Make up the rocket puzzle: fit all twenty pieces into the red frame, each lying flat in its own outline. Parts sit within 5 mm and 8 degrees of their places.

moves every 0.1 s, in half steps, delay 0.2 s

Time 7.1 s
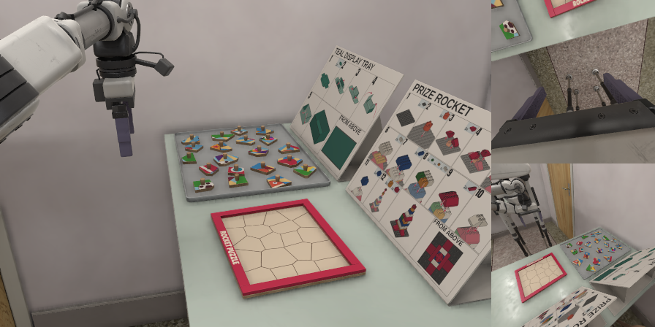C524 R443577451500600500520500402110e432529362

hold
B501502500
B504507500
B508514500
B512521500
B516527500
B519533500
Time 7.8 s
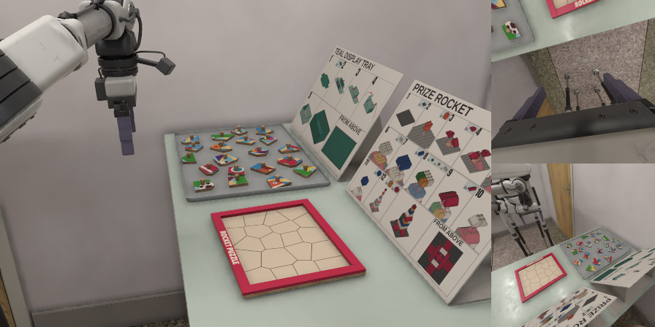C524 R444577454500600500520500402110e433529365

B521538500
B523541500
B525543500
B526544500
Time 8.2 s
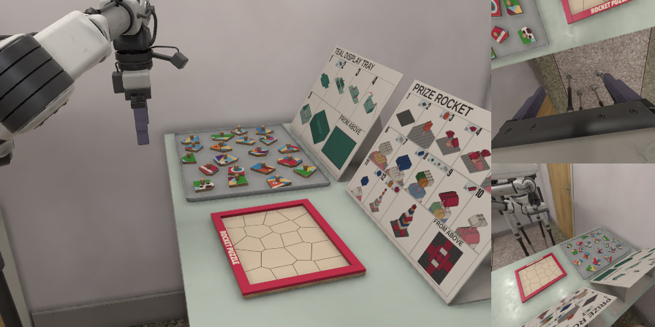C524 R448577468500600500520500402110e437529378

B525544500
B524542500
B523540500
B521536500
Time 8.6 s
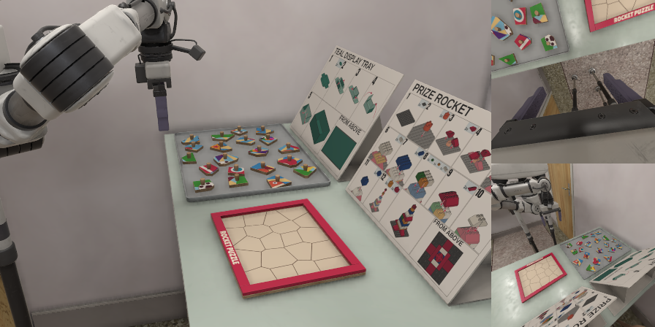C524 R455577487500600500520500402110e444529397

B518531500
B514525500
B511519500
B507512500
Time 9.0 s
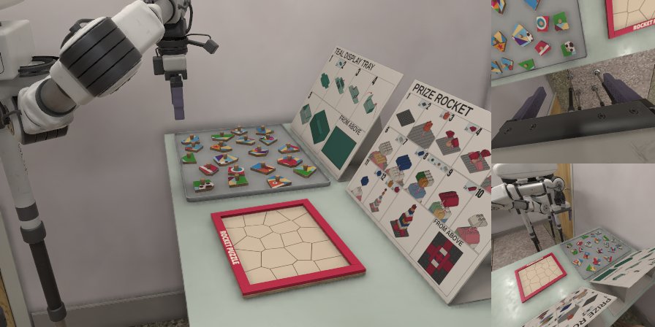C524 R460577503500600500520500402110e449529414

hold
hold
hold
hold
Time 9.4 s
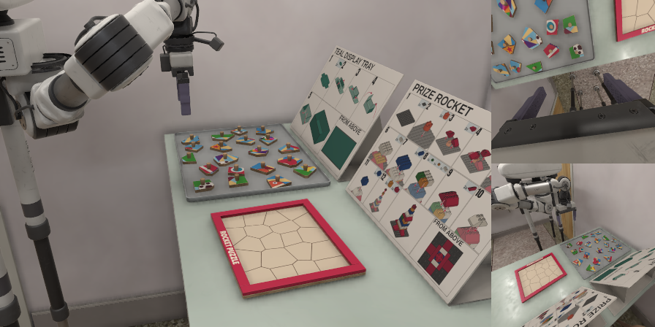C524 R462577509500600500520500402110e452529420

hold
R514506506500492500460
R530512512500484500460
R552524523500470500460
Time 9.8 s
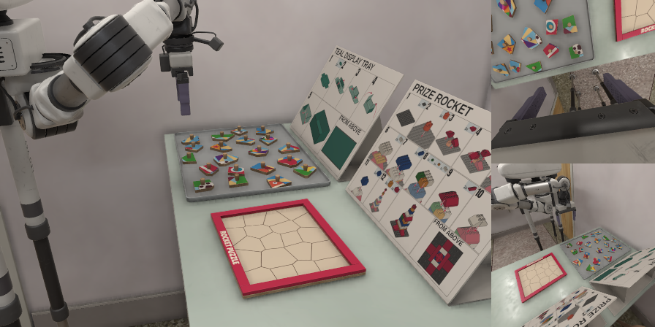C524 R462577509500600500520500402110e451529419

R570532529500460500500
R592542539500446500460e560544543
R606546545500438498460e561546553
R613550547500434498460e561552559
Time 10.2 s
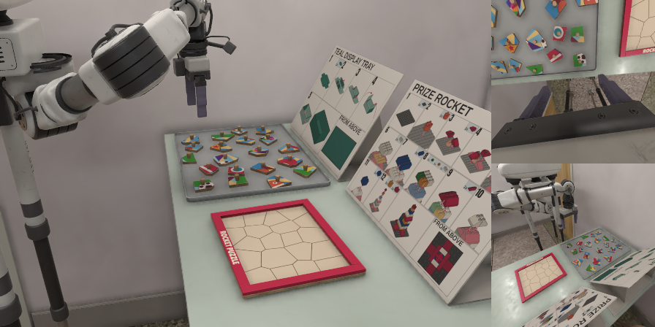C524 R471581513499600500538500407085e459534424

R611550547500436498460e555552557
R602546543500442498460e547544559
R586538537500450498473e535534548
R564528527500462498500
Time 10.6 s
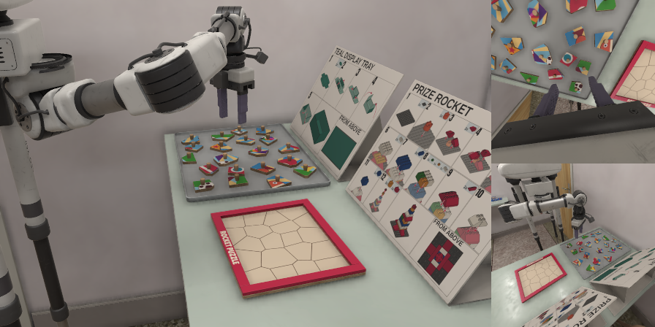C524 R493591522499600500573501432051e471544435

R546518517500474498500
R524508508500486498500
hold
hold
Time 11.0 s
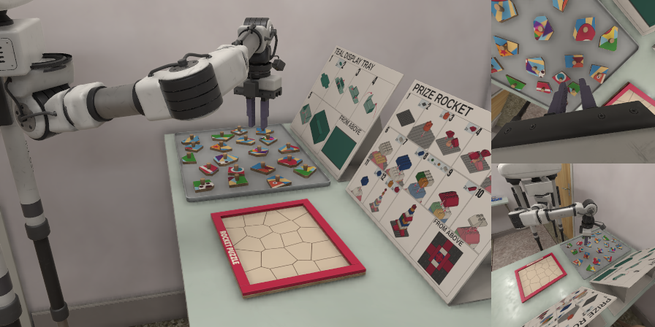C524 R507597527499600500589501455024e477550443

R500500500
hold
R500506500
R500518502
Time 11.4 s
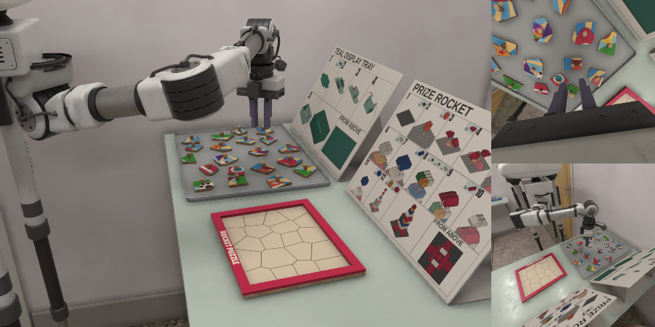C524 R508597528500600500590500457024e477550443

R502538502
R504556504502500498500
R502568506e504530498
R502572506e504528500
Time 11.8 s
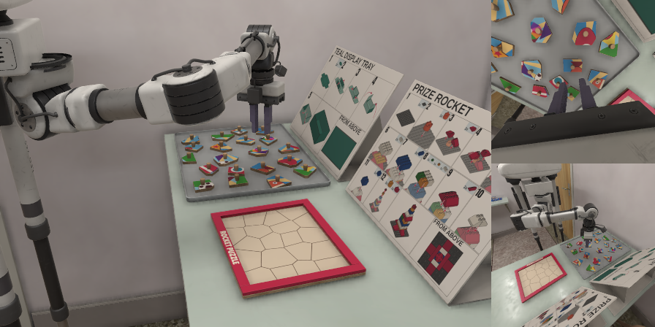C524 R508602528500600500590500457024e477552443

R502564506500498500500
R502550504
R502530502
hold
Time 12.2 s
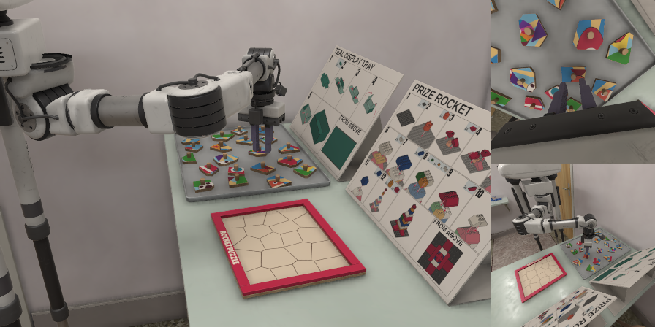C524 R508616529500600500590500457024e478558443

R500502500
hold
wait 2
R500510500
R500522500500498500500
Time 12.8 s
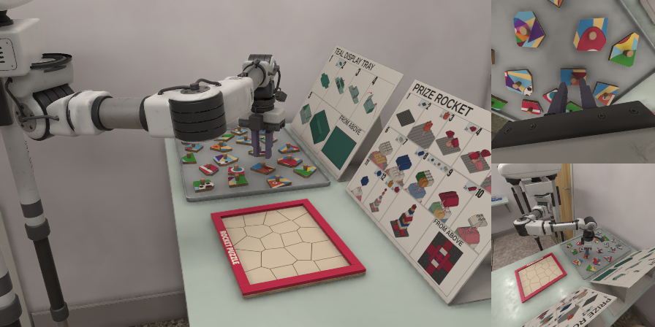C524 R508618529500600501590500457024e479561443

R500528500
R500526500
R500520500
R500516500
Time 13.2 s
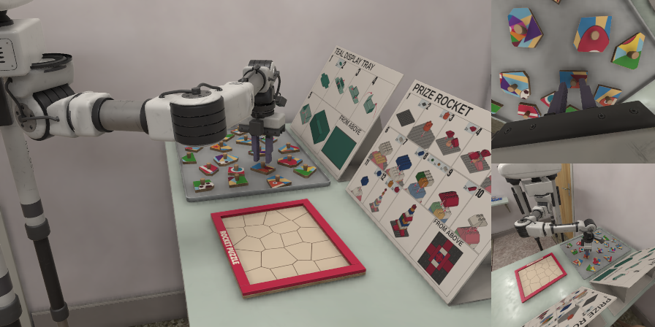C524 R509622529500600501591500458024e479562443

hold
hold
hold
R500500500500500500477
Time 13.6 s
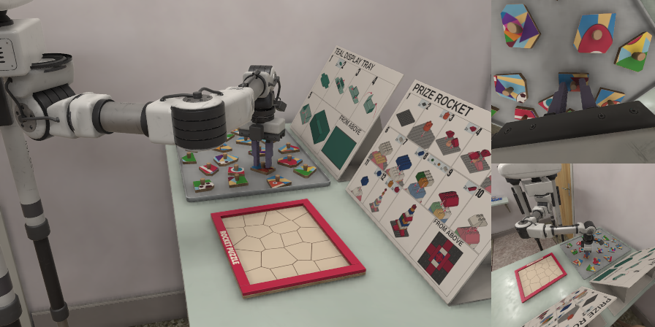C524 R509625529500600501591500458024e479564443

hold
hold
hold
hold
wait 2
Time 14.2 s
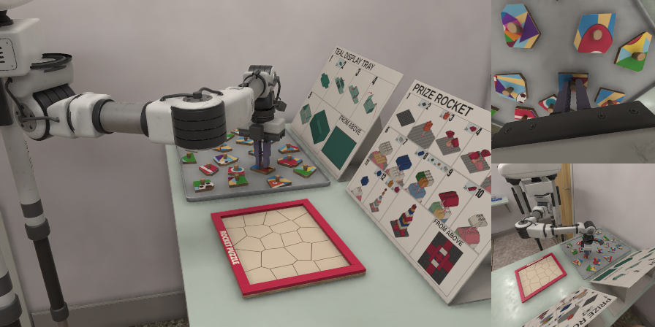C524 R509625529500600501591500458011e479564443

hold
R500480500
R500458498500502500500e498472500
R504450486500508500500
R508456470500518500500
R515470446500532502500
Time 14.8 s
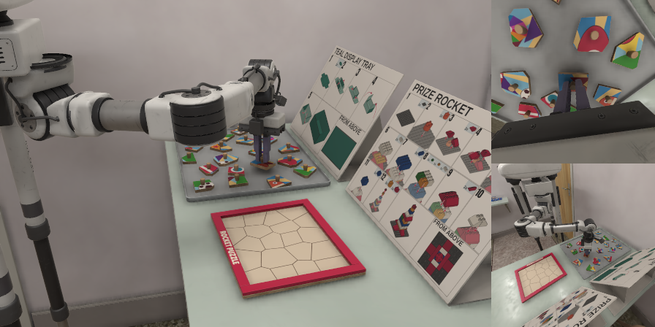C524 R509620529501600501590500457011e479562443

R519478426500544502500
R525488404500556500500e463492434
R529494388500564500500e455490427
R531498382500568500500e451488429
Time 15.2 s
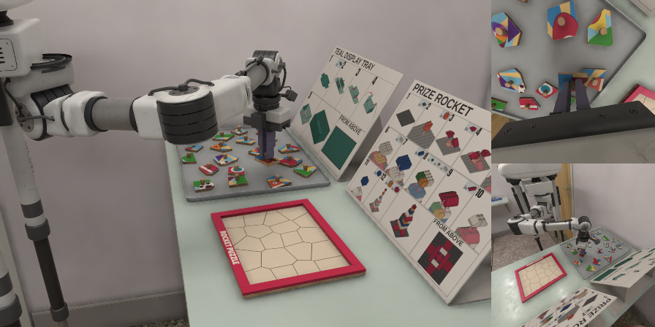C524 R512614518500600501578501437011e475559436

R531500380500570500500e449492433
R531500382498570500500e451494441
R531500380498570500500e453496447
R531500382500570500500e455496453
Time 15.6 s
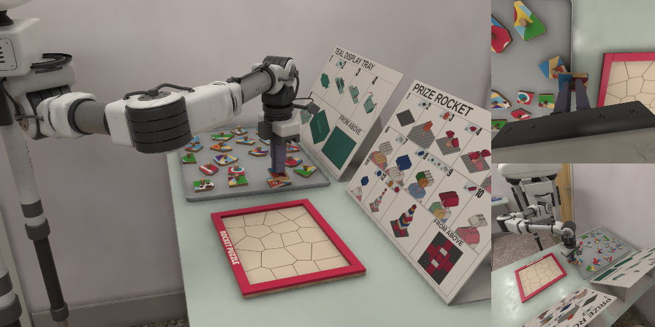C524 R518613494500600501540501408011e465557422

R531498382500570500500
R531500382500570500500
R531500382500570500500e464500470
R531502380500570500500e466494474
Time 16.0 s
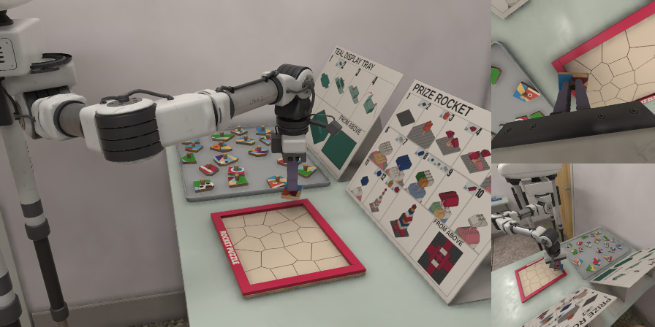C524 R524613471500600500493500400011e456557412

R531502382498568500500
R531508382498568500500
R531510384498568500500
R527512396500562500500e488504492
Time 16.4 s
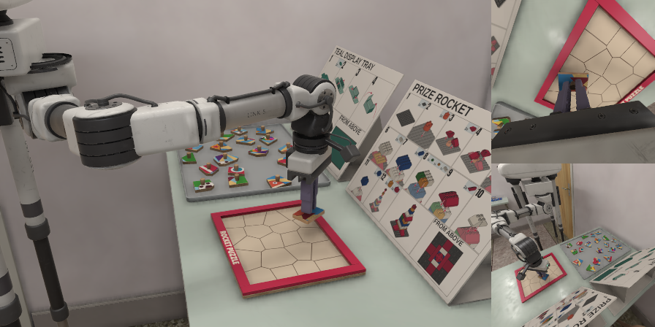C524 R530614447500600500447500415011e449556407

R523512412498552498500e494500496
R517510434498538498500e498502498
R512508456498526500500e500506500
R506504478500514500500e500502500
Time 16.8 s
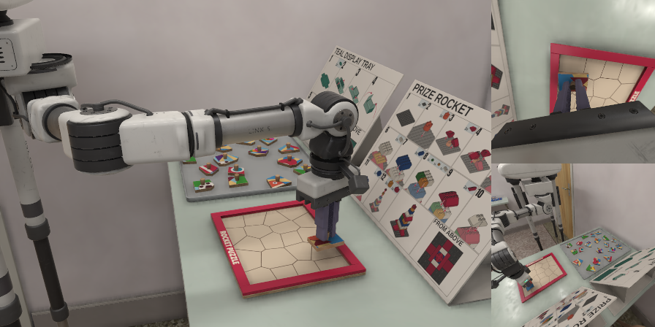C524 R535616427500600500418500443011e447558406

R502502492
hold
hold
hold
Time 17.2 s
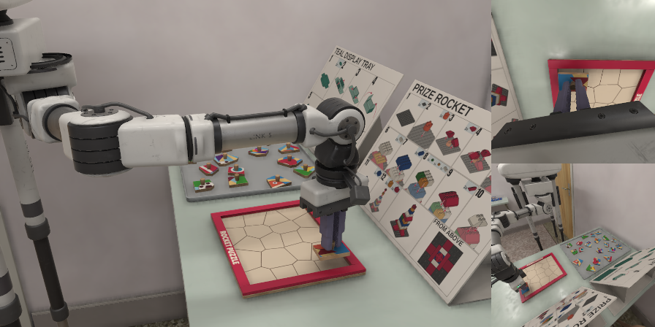C524 R536617423500600500413500451011e447558405

R504508502
R506516504
R506522504
R502524502
R500522500
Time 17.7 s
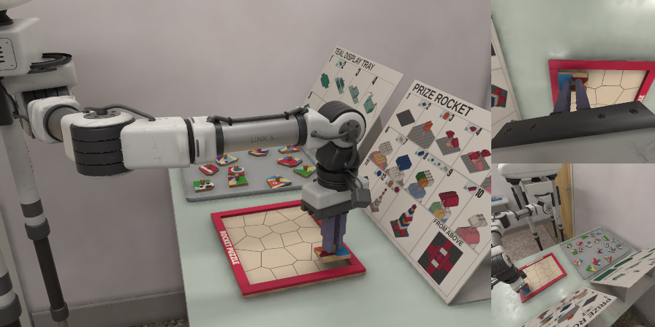C524 R537619424500600500413500451011e448559406

R500520500
R502514498
R504510498
hold
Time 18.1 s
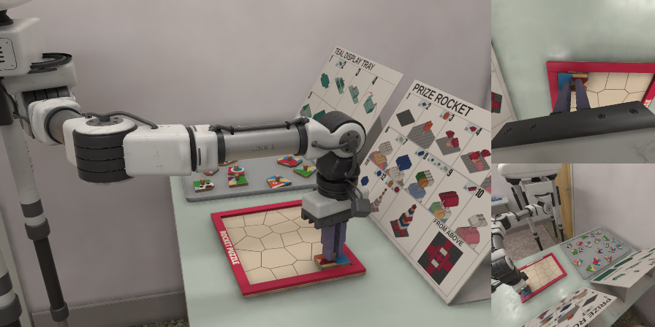C524 R537623424500600500413500451011e448562406

R502502500
hold
hold
R500504500
R500506500500500500513
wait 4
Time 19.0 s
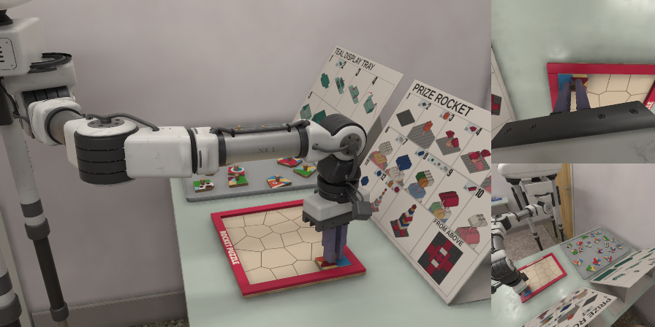C524 R538624423500600500413500451011e449563406

hold
hold
hold
R500480500
R498460502
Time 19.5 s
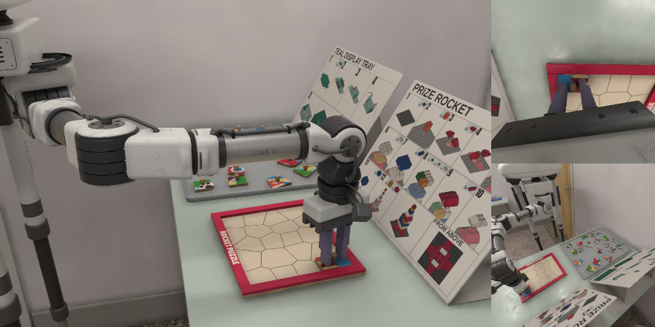C524 R538625423500600500413500451024e449563406

R492452512500498500500e498472500
R480460526500496502500e488470496
R463472546500494500500
R447480563500492500500
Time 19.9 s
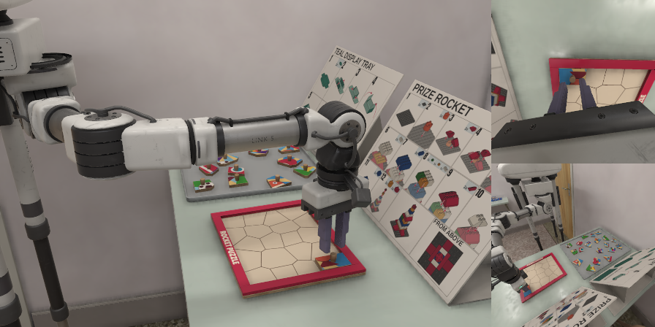C524 R537618425500600500414500450024e448560406

R433488583500488500500e470490482
R423494595500486502500e474486486
R417498603502486500500e476488488
R417500603502486500500e482488492
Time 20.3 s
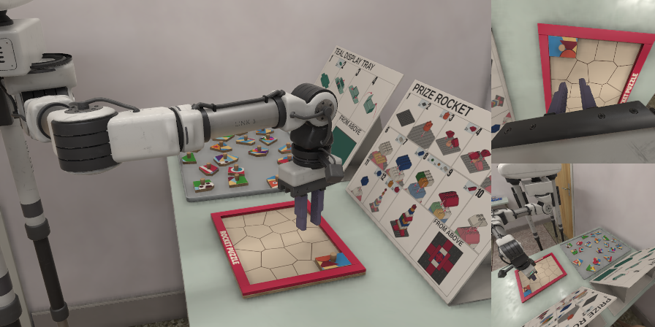C524 R526614438500600499417500444024e443556403

R417500603502486500500
R417500605500486502500
R415500605500486502500e510494506
R417502605502486502500e518490512
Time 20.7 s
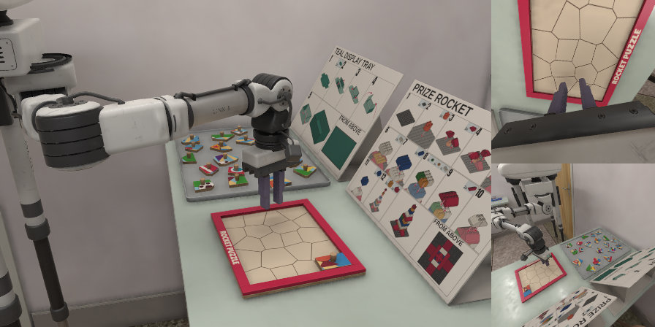C524 R509614459500600500423500437024e439554401

R417502605502486500500
R417506605502486500500
R417508603500486500500e544494530
R419512601502486502500e552494539
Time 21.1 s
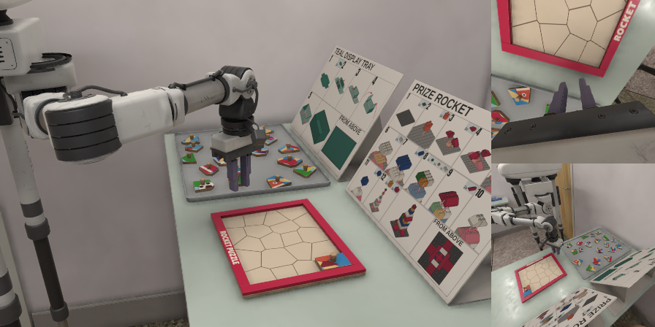C524 R492614480500600500429500429024e442552403

R425514591502486502500e554492545
R437516577502488502500e552500545
R453514557
R470510540500496500500
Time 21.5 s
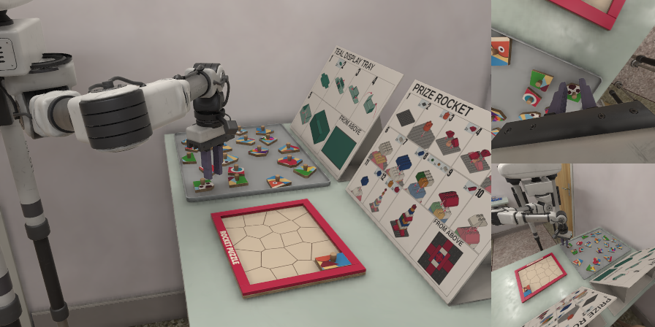C524 R477616499500600500436500423024e452551410

R484504520
R494502508
hold
hold
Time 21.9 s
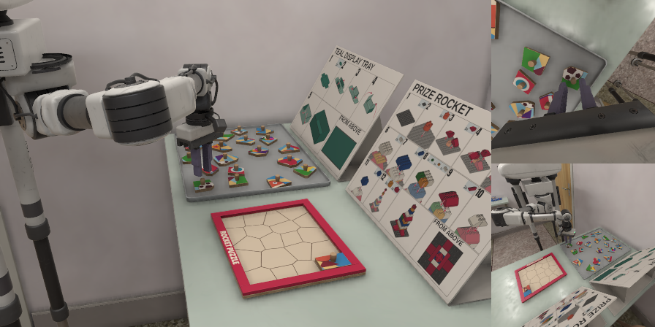C524 R471618506500600499438499421024e459551416

hold
R500510500502498500500
R498522500
R498528500
R500528500
R500522500
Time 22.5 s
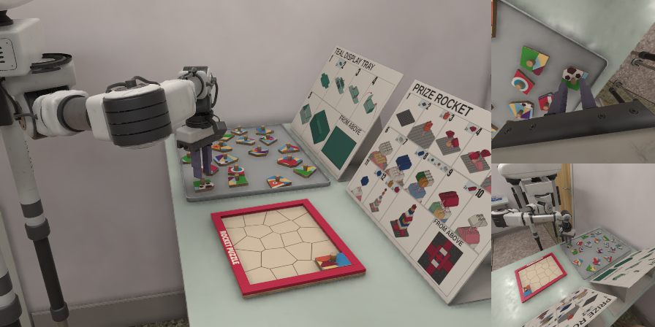C524 R471620506500600501439500421024e459552416

R500516498
hold
R500502500
hold
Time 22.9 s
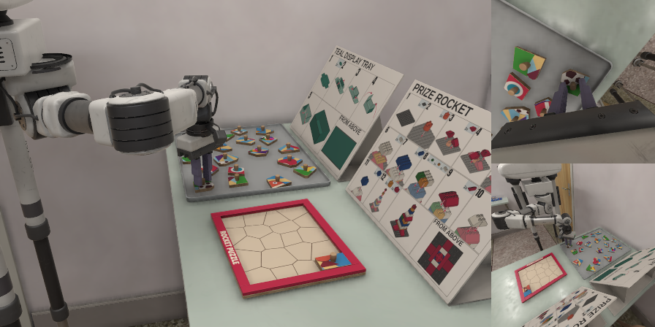C524 R471625506500600501439500421024e459555416

R500500500500500500476
hold
hold
hold
hold
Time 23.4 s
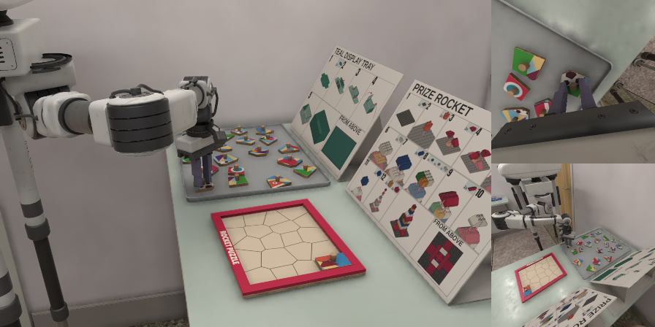C524 R471625506500600501439500421016e459555416

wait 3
R500480500
R500460498500498500500
R506452486500492500500
R512458468500484500500
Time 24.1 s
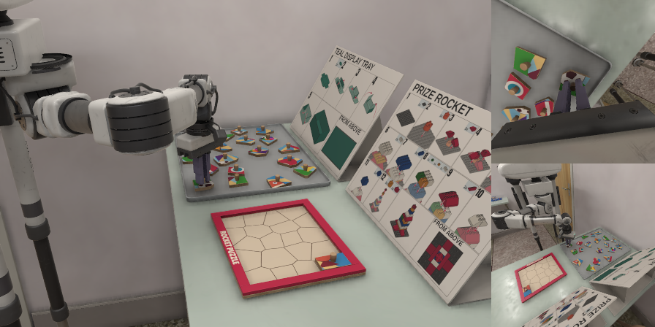C524 R471623506500600501439500421011e459555416

R523470442500470502500e449494453
R531478420500458502500
R539488396500448500500
R545494380500440500500
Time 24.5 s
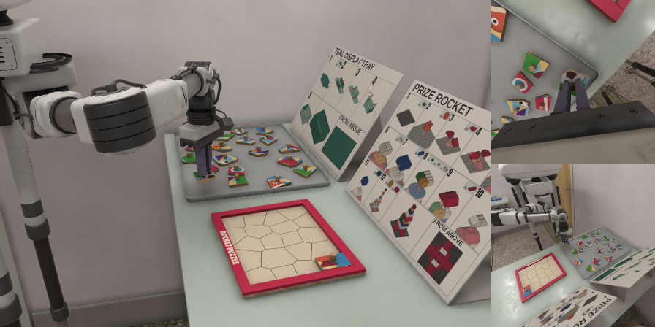C524 R474615498499600501452500412011e453552411

R549498371498434500500e411524445
R549500371498432500500e416520455
R549500371498432498500e426524465
R549500371500432498500e436526473
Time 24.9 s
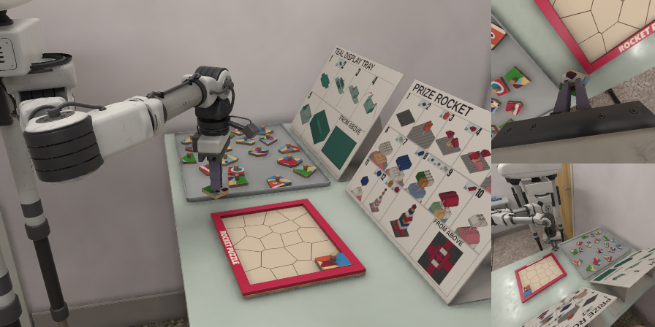C524 R483614474499600501491501400011e436557399

R549502371500432500500e446516479
R547504371498432500500
R549508371498432498500
R549510375498434498500e480514494
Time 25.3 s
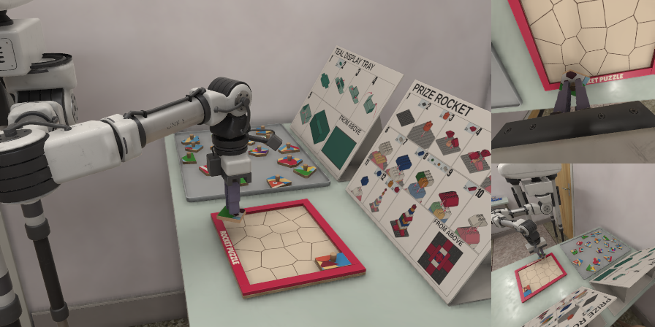C524 R492614448499600501536502407011e422562393

R543512386498440500500e492506498
R537510404498448498500e500506500
R529510428498462498500e500506500
R521508452500474498500
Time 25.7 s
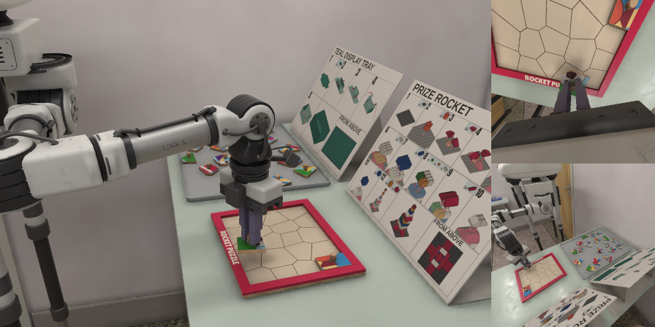C524 R501616424499600501572501430011e417564391

R510506476498486500500
hold
hold
hold
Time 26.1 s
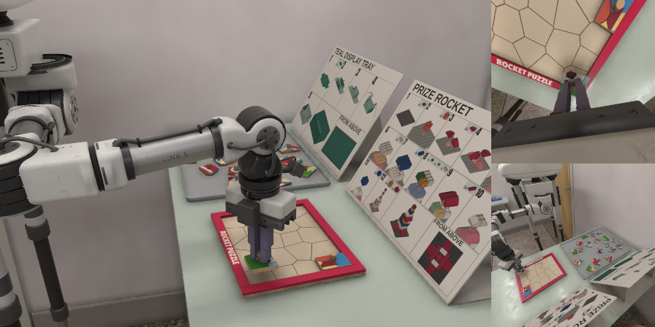C524 R505617416500600500582500443011e417566391

R500508502502500500500
R500514502
R500522502
R500522502
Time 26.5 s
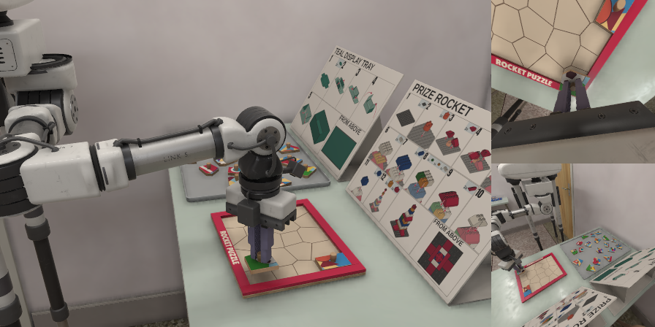C524 R505618416500600501582501443011e418566392

R500524502
R500520500
R500516498
R498510496
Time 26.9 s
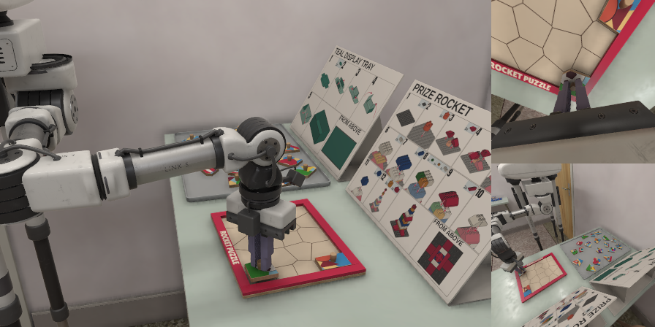C524 R505622416500600501582501443011e418568391

hold
hold
hold
hold
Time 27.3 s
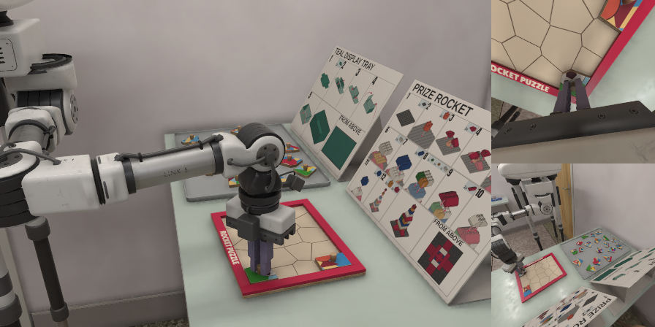C524 R505624416500600501582501443011e417570391

R500504498500500500513
hold
hold
hold
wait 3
